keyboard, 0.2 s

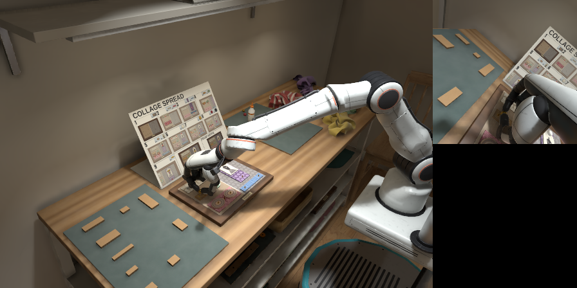R -35 745 841, 1 100 0, -83 0 56, 0, tips 24 52 155, 26 79 157, 10 64 89, -14 61 80, -31 60 72. Base. Camera 790, 1 54 84, 100 -3 0

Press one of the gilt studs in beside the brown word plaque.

> a3 f2 s4
